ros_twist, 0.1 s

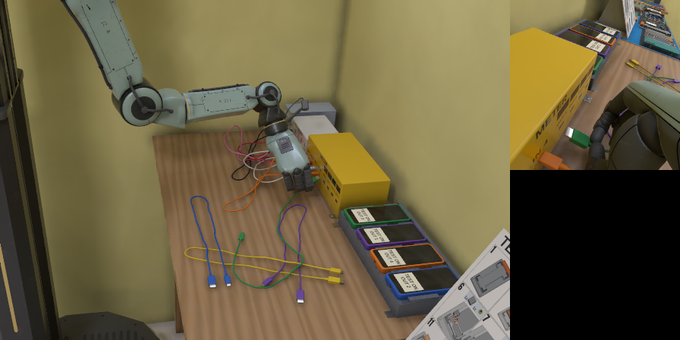R 622 21 28, 32 7 -94, 5 -100 -6, 0, tips 20 48 130, 26 63 131, 8 53 83, -13 50 74. Base. Camera 197 -1261 830, 19 85 -49, 98 -19 5

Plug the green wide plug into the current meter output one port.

twist: {linear: {x: -0.003, y: -0.013, z: 0.016}, angular: {x: -0.26, y: 0.65, z: -0.26}}
gripper: {position: 0.000}
thumb: {thumb_x: 0.000, thumb_y: 0.000, thumb_z: 0.000}
index: {index_x: 0.000, index_y: 0.000, index_z: 0.000}
middle: {middle_x: 0.000, middle_y: 0.000, middle_z: 0.000}
ring: {ring_x: 0.000, ring_y: 0.000, ring_z: 0.000}
cmd_vel: {linear: {x: 0.000, y: 0.000}, angular: {z: 0.00}}
